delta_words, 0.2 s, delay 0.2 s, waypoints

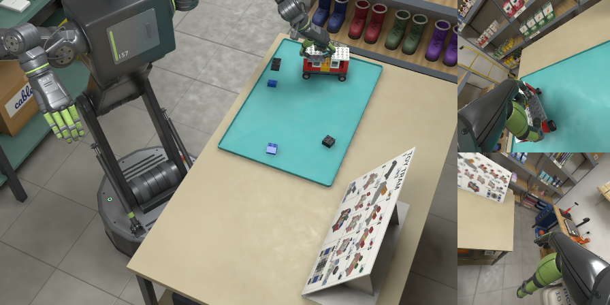R -425 1060 954, 0 100 0, 58 0 -82, 96, tips 15 -12 123, 21 106 124, 4 106 125, -13 107 122, -28 104 102. L 272 1385 1518, 0 100 0, -100 0 8, 30, tips 16 -16 108, 16 -78 109, 6 -45 63, -10 -43 56, -22 -42 51. Base. Camera 2323, -2 78 62, 100 3 0

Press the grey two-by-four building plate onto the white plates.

R right 0t500500500 L right 41 up 2 away 48 cw 2 close 15t501490498i501510497m500500500r500501500l501500500 B500500500
